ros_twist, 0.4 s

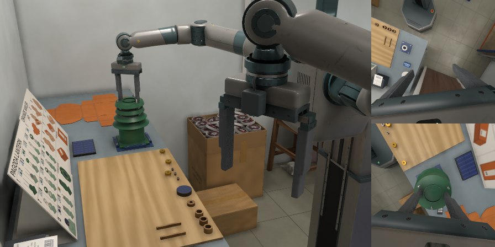R 565 -684 221, 0 0 -100, 85 -53 0, 73. L 478 477 438, 0 0 -100, -54 84 0, 128. Base. Camera 748 1001 770, -24 -90 -38, -96 27 -2

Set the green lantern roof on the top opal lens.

right_twist: {linear: {x: -0.001, y: 0.001, z: 0.024}, angular: {x: 0.00, y: 0.01, z: 0.00}}
right_gripper: {position: 0.071}
left_twist: {linear: {x: 0.000, y: 0.000, z: 0.000}, angular: {x: 0.00, y: 0.00, z: 0.00}}
left_gripper: {position: 0.128}
cmd_vel: {linear: {x: 0.000, y: 0.000}, angular: {z: 0.000}}
